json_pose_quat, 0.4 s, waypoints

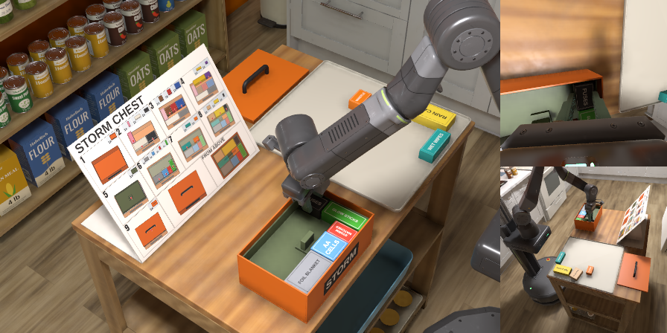R 491 241 96, -1 -24 -97, -1 -97 24, 32. Camera -40 1092 1215, 44 -54 -71, -80 -60 -4
{"arm": {"position": [0.491, 0.241, 0.096], "rotation": [0.123, 0.992, -0.004, -0.002], "gripper": 0.032}}

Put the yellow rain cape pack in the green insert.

{"arm": {"position": [0.492, 0.237, 0.097], "rotation": [0.125, 0.992, 0.000, 0.001]}}
